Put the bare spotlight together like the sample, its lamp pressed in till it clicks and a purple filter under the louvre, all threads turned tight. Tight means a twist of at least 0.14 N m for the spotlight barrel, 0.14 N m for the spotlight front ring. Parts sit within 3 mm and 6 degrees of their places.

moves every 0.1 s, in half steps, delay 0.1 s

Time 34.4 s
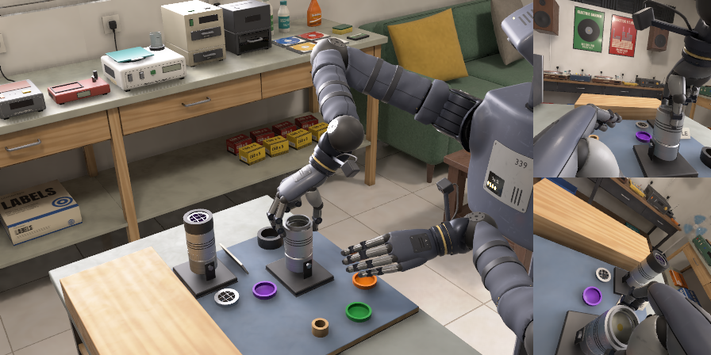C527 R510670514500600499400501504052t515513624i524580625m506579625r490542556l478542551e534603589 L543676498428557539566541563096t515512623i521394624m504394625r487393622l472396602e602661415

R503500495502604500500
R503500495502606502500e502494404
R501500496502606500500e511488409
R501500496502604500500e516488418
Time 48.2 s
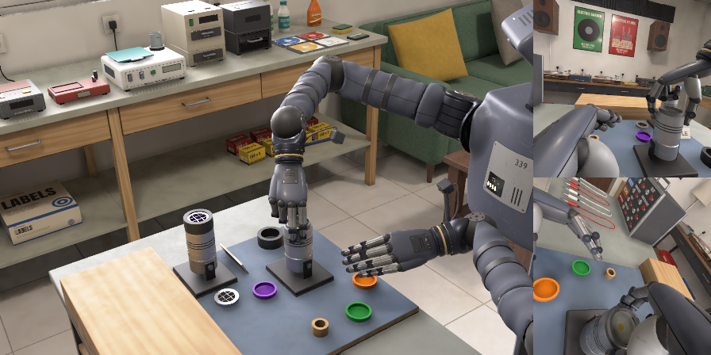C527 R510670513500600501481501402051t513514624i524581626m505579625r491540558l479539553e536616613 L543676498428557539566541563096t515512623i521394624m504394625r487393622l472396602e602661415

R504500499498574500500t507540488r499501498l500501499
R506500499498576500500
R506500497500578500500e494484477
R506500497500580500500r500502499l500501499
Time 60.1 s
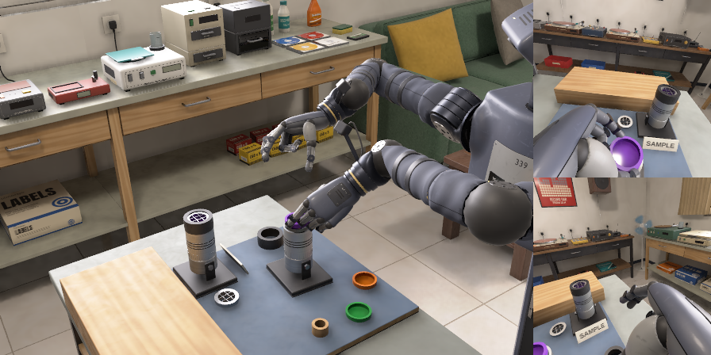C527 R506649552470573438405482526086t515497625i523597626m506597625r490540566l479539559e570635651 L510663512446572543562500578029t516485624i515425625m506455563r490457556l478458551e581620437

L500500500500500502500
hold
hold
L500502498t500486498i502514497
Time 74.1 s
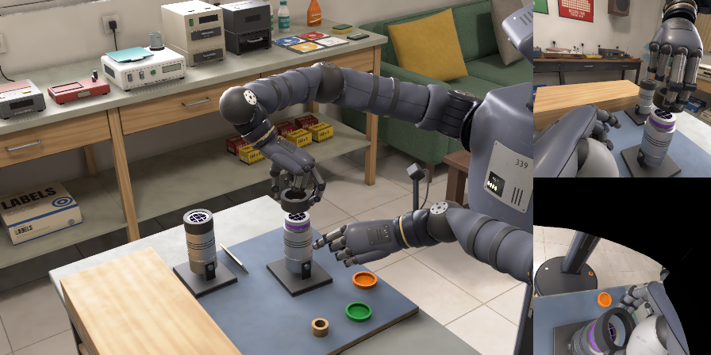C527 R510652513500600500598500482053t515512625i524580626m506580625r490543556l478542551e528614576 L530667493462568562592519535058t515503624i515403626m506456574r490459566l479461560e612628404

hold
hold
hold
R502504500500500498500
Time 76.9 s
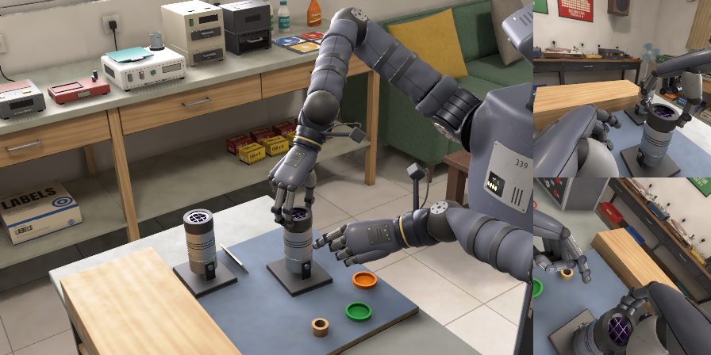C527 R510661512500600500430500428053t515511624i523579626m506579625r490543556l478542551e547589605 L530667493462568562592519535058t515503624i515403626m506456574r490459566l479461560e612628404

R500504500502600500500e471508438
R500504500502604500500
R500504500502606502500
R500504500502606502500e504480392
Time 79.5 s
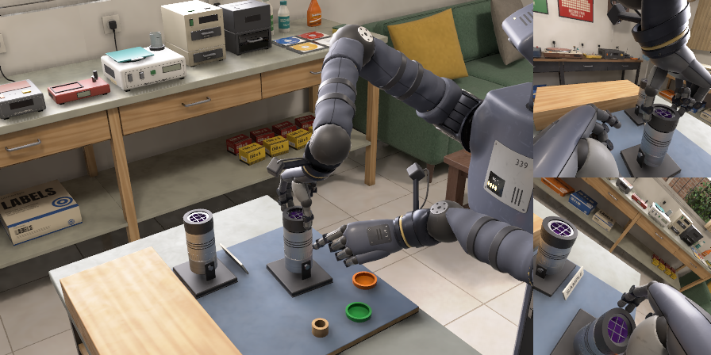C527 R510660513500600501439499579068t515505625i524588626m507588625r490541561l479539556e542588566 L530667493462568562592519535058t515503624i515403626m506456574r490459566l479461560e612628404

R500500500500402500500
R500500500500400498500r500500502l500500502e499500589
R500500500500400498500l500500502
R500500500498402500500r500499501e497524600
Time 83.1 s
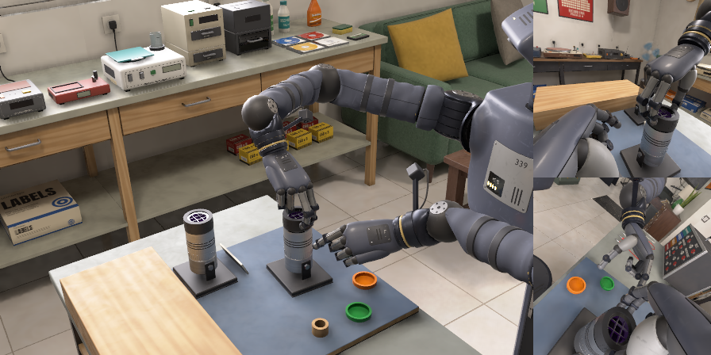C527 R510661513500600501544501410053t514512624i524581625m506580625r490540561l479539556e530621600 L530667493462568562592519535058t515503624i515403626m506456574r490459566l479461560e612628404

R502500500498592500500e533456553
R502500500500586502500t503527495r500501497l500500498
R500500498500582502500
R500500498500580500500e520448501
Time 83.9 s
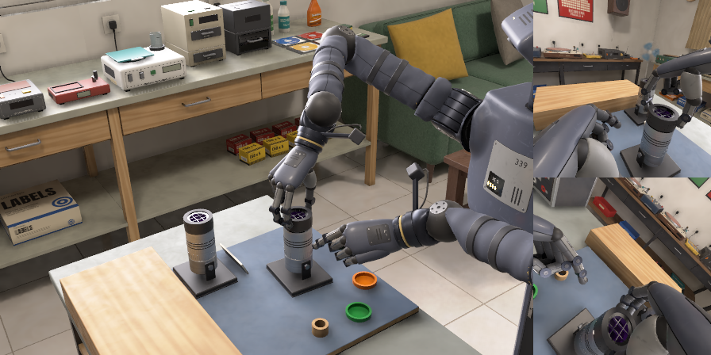C527 R509661513501600500419500441053t514512624i524580625m505580625r490541556l478541552e541598606 L530667493462569562592519535058t515503624i515403626m506456574r490459566l479461560e612628404

R500500498502600502500
R500500498502604502500e505452398
R500500498502606502500
R498500498504606499500e503476390
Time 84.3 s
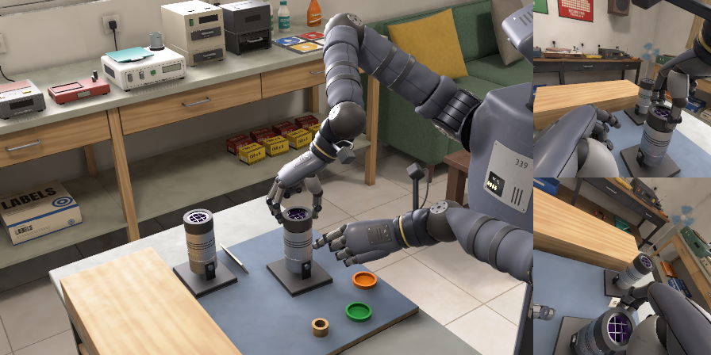C527 R510661513500600499400500505053t514512624i524580626m505580625r490543556l478541551e542590592 L530667493462569562592519535058t515503624i515403626m506456574r490459566l479461560e612628404

R498500500504604499500
R500500500502604502500e502502404
R500502500502606500500
R500500500502606500500
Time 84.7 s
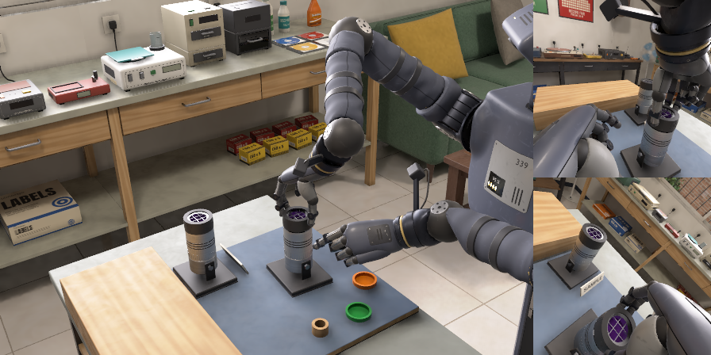C527 R510661513500600500442500582053t515512624i524580626m505580625r490543556l478541551e542588566 L530667493462568562592519535058t515503624i515403626m506456574r490459566l479461560e612628404

R498500500502604500500e495528434
R498502500502604498500
R500500500502594498500
R500500500502556498500
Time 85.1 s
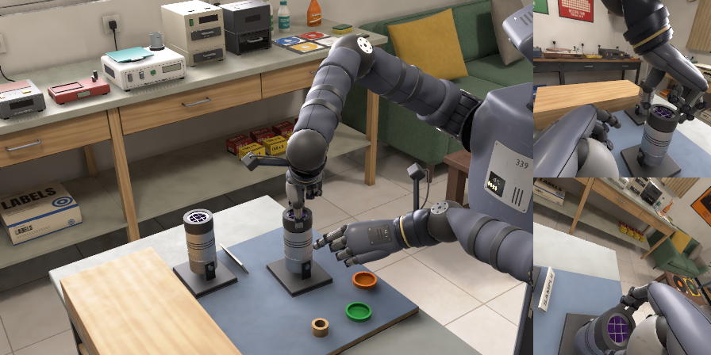C527 R510661513501600500515500599053t515512624i524580626m505580625r490543556l478541551e540595556 L530667493462568562592519535058t515503624i515403626m506456574r490459566l479461560e612628404

hold
R500500500
hold
Rt502520497i498491499m501490498
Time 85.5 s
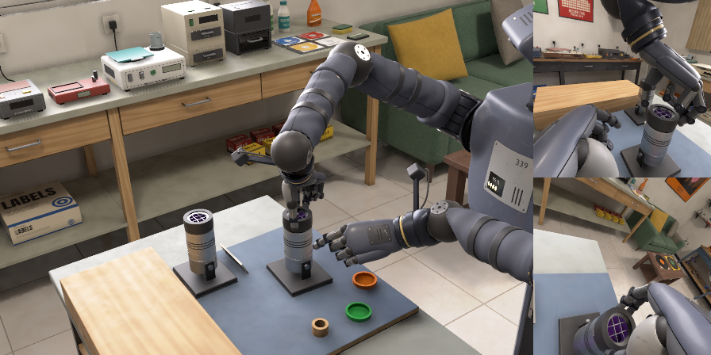C527 R510661513501600500523499597055t514511625i524581626m505580626r490543556l478541551e540596555 L530667493462568562592519535058t515503624i515403626m506456574r490459566l479461560e612628404

Rt500506500i500497500m500497500
R498498500t500499500i500501500m500501500
Rt500498500i500502500m500502500
R500498500500496500500t500497500i500503500m500503500
R500498500500480500500t500496500i500504500m500504500
R500500500500458500500t501495500i500505500m500506500r500499502l501498503e510480509
R500500500500430500500t501497500m501505500r500498506l501498505
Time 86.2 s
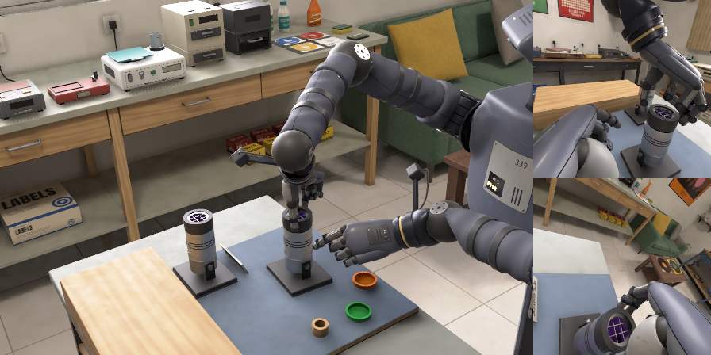C527 R509661513501600500512499599063t514507625i524585626m505584626r490543556l478541551e541594556 L530667493462568562592519535058t515503624i515403626m506456574r490459566l479461560e612628404

R500498500500408500500t501499500r500498504l500499504
R500498500500402500500t500501500m501500500r500497504l500500502e509470551
R500500502498400500500r500498504l500500502
R500500500498400500500e504480572
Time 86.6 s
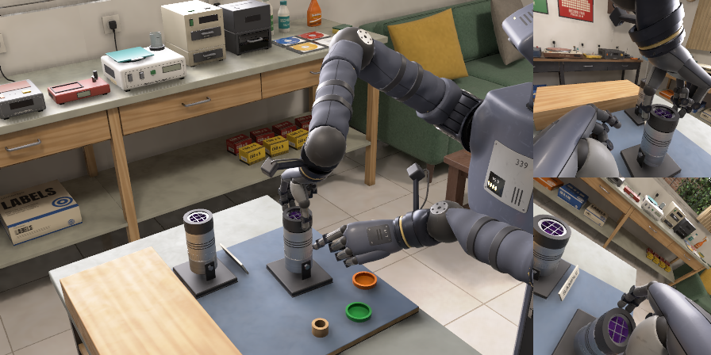C527 R509661513501600501446499584067t515505625i524587626m506588626r490540562l478540556e542588567 L530667493462568562592519535058t515503624i515403626m506456574r490459566l479461560e612628404

R500500500500402500500
R502500500500402500500r500501501l500500502
R502500500498400500500r500501501e498510598
R500500500498400500500r500501501
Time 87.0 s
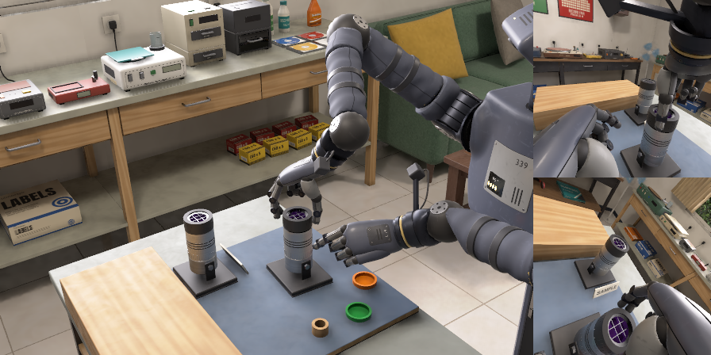C527 R509661513500600501403500522067t515506625i524587626m506588626r490540565l478539558e542588586 L530667493462568562592519535058t515503624i515403626m506456574r490459566l479461560e612628404

R500498502500402500500r500500501l501500501
R500500502500404498500r500500501e497546592
R500502500500406498500
R498502500498412498500
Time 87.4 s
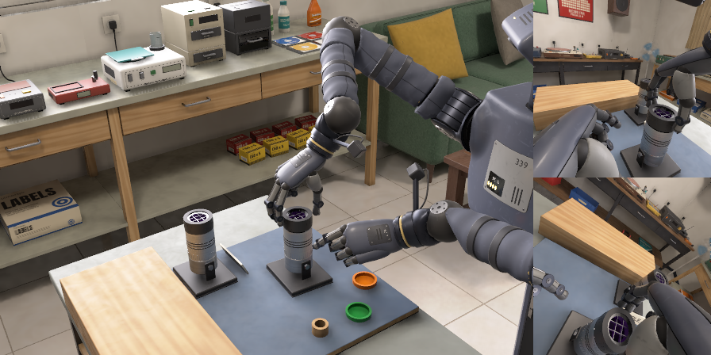C527 R510661513500600501414500449067t515506625i524587626m506588626r490540566l479539559e541597605 L530667493462568562592519535058t515503624i515403626m506456574r490459566l479461560e612628404

R498500500498418498500
R498500500498422498500e485564531
R498500500498422498500e478572516
R498502502500420498500
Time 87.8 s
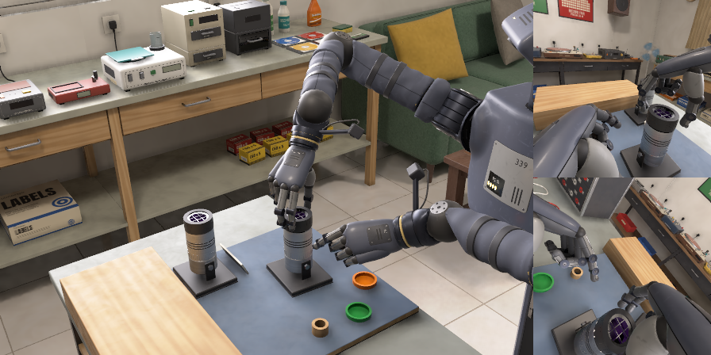C527 R510661512499600500461500408067t515506625i524587626m506588626r490540566l479539559e538611613 L530667493462568562592519535058t515503624i515403626m506456574r490459566l479461560e612628404

R498502502500414498500
R500502500500410500500
R502502498500406500500e470530444
R502500498500402500500
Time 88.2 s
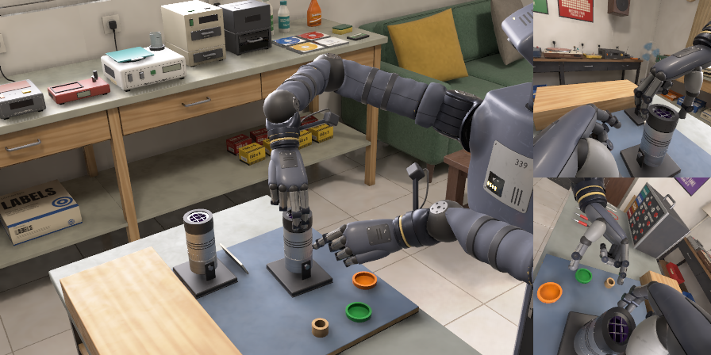C527 R510661513500600500526500403067t515506625i524587626m506588626r490540566l479539559e532620605 L530667493462569562592519535058t515503624i515403626m506456574r490459566l479461560e612628404

R500500500500400500500e471516414
R500502500500400500500
R500500500500400500500e483504399
R500500500502402500500
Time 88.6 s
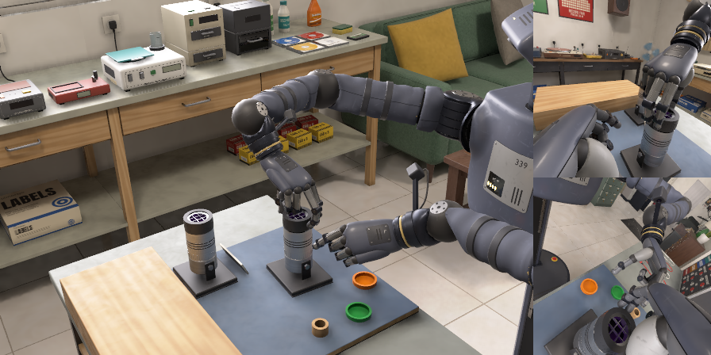C527 R510661513500600499580499440067t515506625i524587626m506588626r490540566l479539559e528623591 L530667493462569562592519535058t515503624i515403626m506456574r490459566l479461560e612628404

R502500500502434500500
R502500500502474502500
hold
hold
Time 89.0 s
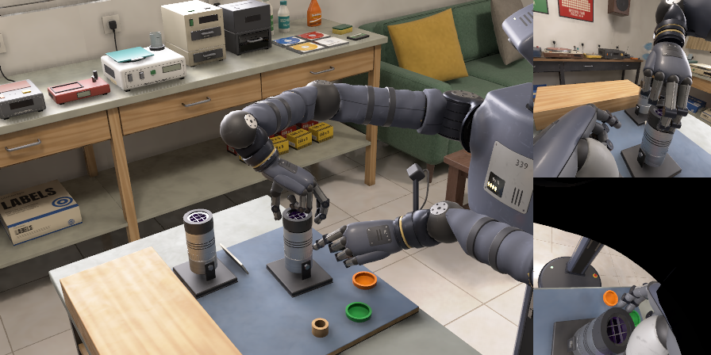C527 R510661512501600499599499486067t515506625i524587626m506588626r490540566l479539559e526623577 L530667493462568562592519535058t515503624i515403626m506456574r490459566l479461560e612628404

R500502500502500500500t500502500i500499500m500497500
R500504498t500510500i500491500m500489500
Rt500511500i500490500m500488500
R500500502500508500500t500505500i500490500m500489500
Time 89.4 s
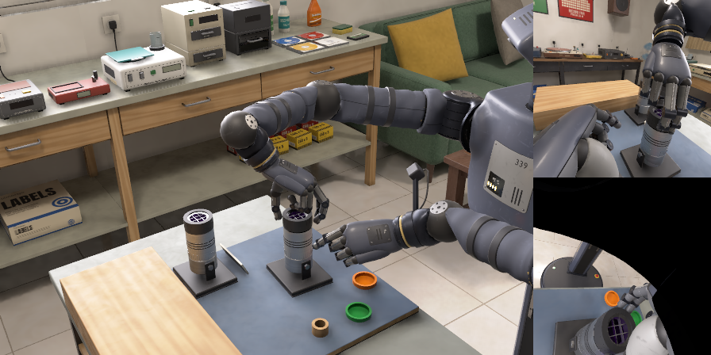C527 R510661513501600500599499486057t515510625i524582626m506581626r490540566l479539559e526624576 L530667493462568562592519535058t515503624i515403626m506456574r490459566l479461560e612628404

R500500502500544502500i500500499m500498499e502494544
R498500500500584502500t501515498i499496499m500494497r500501498l500500498
R498500502500602500500t502526496i499492498m499490496r500500497e513494601
R498500502498606500500t502527496i499489499m499487497l500500497
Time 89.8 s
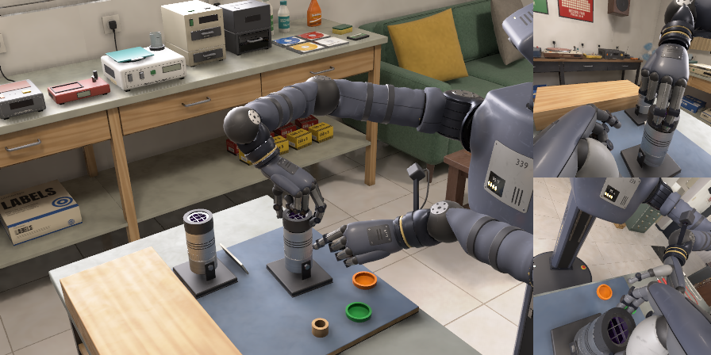C527 R510661513500600500584500446055t515511624i524581625m507581625r490540565l479539558e528623591 L530667493462568562592519535058t515503624i515403626m506456574r490459566l479461560e612628404

R500498500498606500500t502527495i499487498m499484496r500500497e529482599
R500498500498604500500i499486499r500500497l501501498
R500498500498598500500r500500497l501501498
R500498500498592500500m500484497r500500497l501501498e532454545
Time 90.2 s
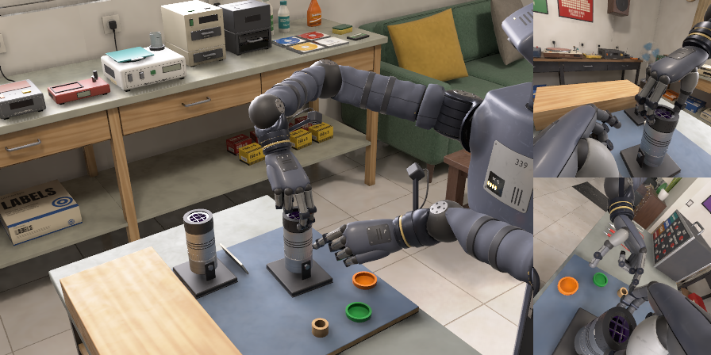C527 R510661513500600500530500405054t515512624i524580625m506580625r490540562l479540556e532620606 L530667493462568562592519535058t515503624i515403626m506456574r490459566l479461560e612628404

R500498500500586500500
R500498500500582500500t502527495r500501497l500500498
R500498500500580500500e519446495
R500498500500580502500l500500498
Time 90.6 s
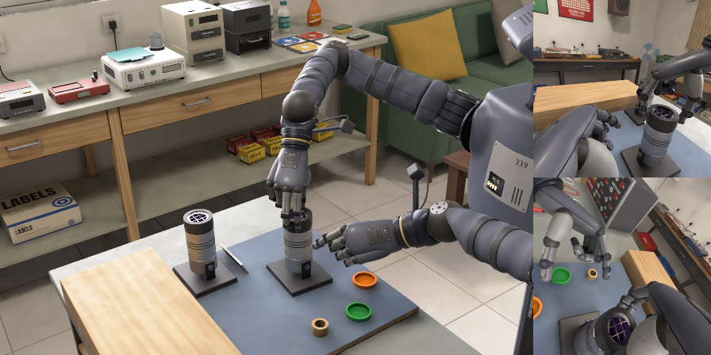C527 R509661513500600500457500410053t515512624i524580626m506580625r491541558l479541553e539606612 L530667493462568562592519535058t515503624i515403626m506456574r490459566l479461560e612628404

R500500500500580502500e501468469
R500500500500586500500r499501499l500501499e488484455
R500500498500596498500
R500500498502602500500
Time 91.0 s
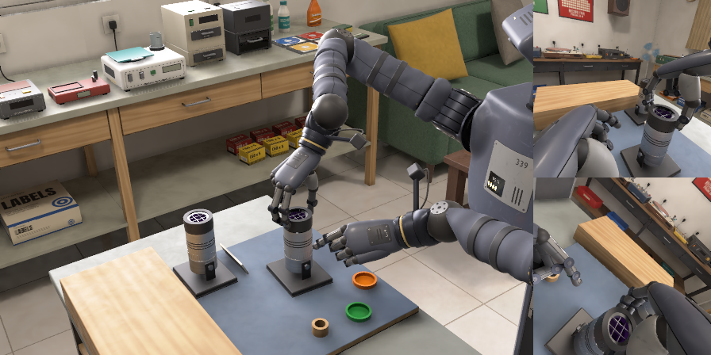C527 R509661513500600500416500446053t515512624i524580626m506580626r490541557l479541552e539602606 L530667493462568562592519535058t515503624i515403626m506456574r490459566l479461560e612628404

R500500500502604500500i498488498r500501499e497458399
R500500500502606500500
R500500500502606500500e501480396
R500500500502604500500e507482399
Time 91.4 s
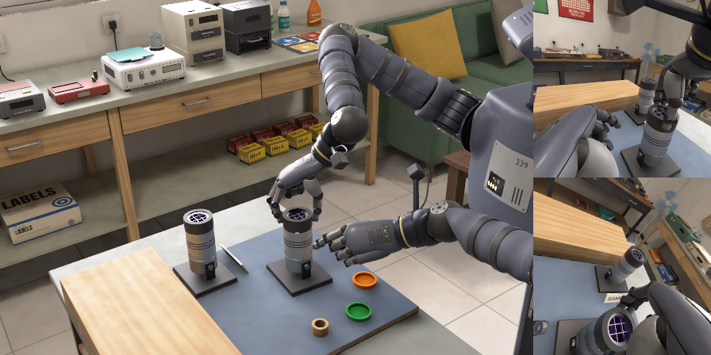C527 R509662513500600500405500531053t515511624i524579625m506580626r490542556l478542551e538593581 L530667493462568562592519535058t515503624i515403626m506456574r490459566l479461560e612628404

R500500500502604500500
R500500500500606498500e502510418
R500500500500606498500
R500500500502606498500
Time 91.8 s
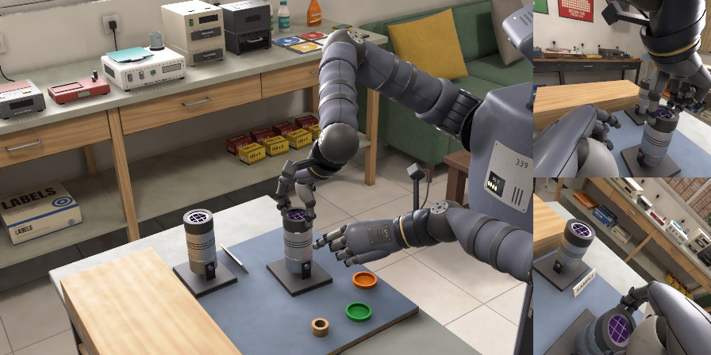C527 R509662513500600500456500590053t514511624i523579625m506579626r490542556l478542551e539594563 L530667493462568562592519535058t515503624i515403626m506456574r490459566l479461560e612628404

R500500500500604498500
R500500500500584500500e493524471
R500498500500544498500
Rt505528495r500501500
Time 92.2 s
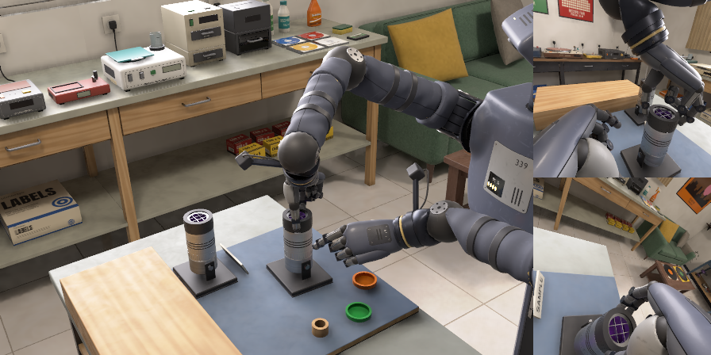C527 R510662513500600501521499598053t513511624i523579625m506580626r490542556l478542551e537599557 L530667493462568562592519535058t515503624i515403626m506456574r490459566l479461560e612628404

hold
hold
Rt502516498i499494499m500492498
R500496500t499502500i500499500m500499500
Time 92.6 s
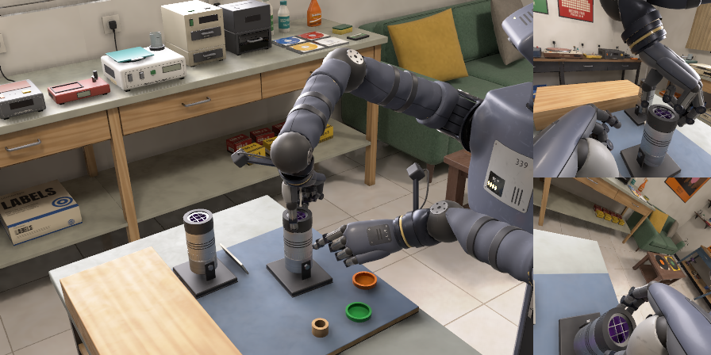C527 R510662513501600501523499597054t515511624i523580625m506580626r490543556l478542551e537600557 L530667493462568562592519535058t515503624i515403626m506456574r490459566l479461560e612628404

Rt499499500i500501500m500501500r500499500
R500496500500498500500t500498500i500502500m500502500
R500498498500480500500t500497500i500504500m500504500
R502500498500458500500t500494500i500507500m500508500r500500502l500499501
R502500500500432498500t500496500m500506500r500499502
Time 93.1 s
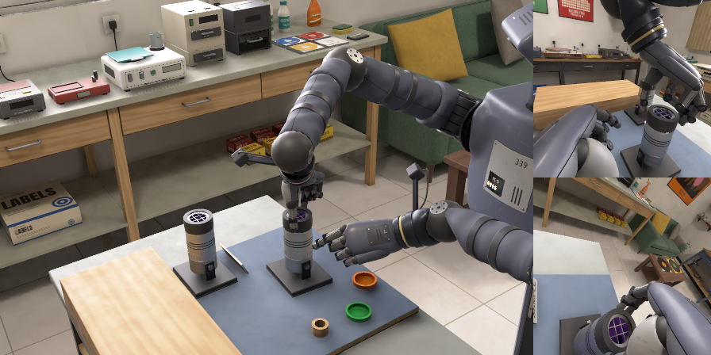C527 R509661513501600501512499599061t514507624i523583625m506583626r490542556l478542551e538598558 L530667493462568562592519535058t515503624i515403626m506456574r490459566l479461560e612628404

R500500502498412498500t501499500r500499506l500498505e508470537
R500500502498402500500r500499504l500499504
R500498500500400500500
R500498500500402500500r500500502l500500502e504484568
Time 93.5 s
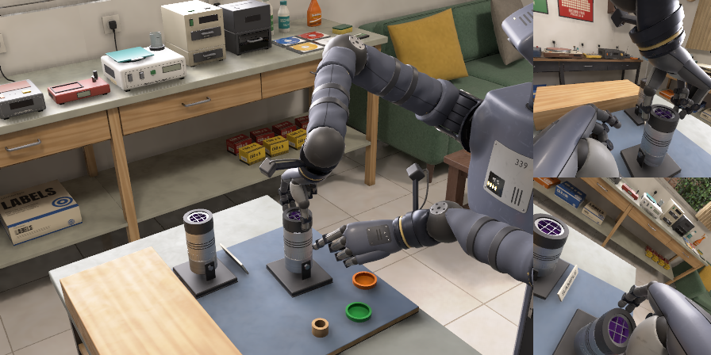C527 R509661513501600501447500585068t515505624i523588625m506588626r490541562l478540556e539593568 L530667493462568562592519535058t515503624i515403626m506456574r490459566l479461560e612628404

R500500500500402500500t500501500
R500500500500400500500r500500502
R500500500498400500500m501499499r500500502l501500502e500510595
R500500500498402498500
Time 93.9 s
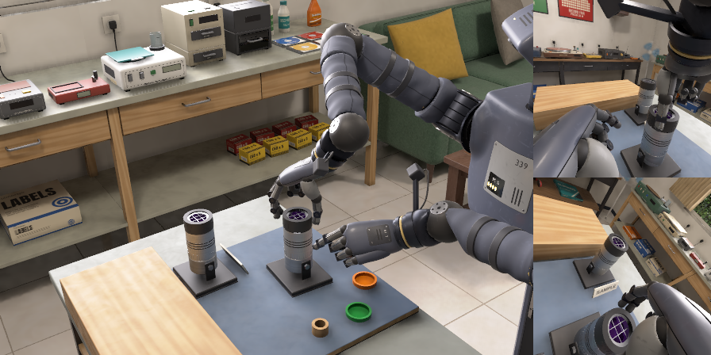C527 R509661513500600501403500524068t515506624i523588625m506588626r490541564l478539557e539593587 L530667493462568562592519535058t515503624i515403626m506456574r490459566l479461560e612628404

R502500500500402498500r500500502
R500500500500400500500r500499501l500500501e504544593
R500502502498402498500
R500500502498410498500
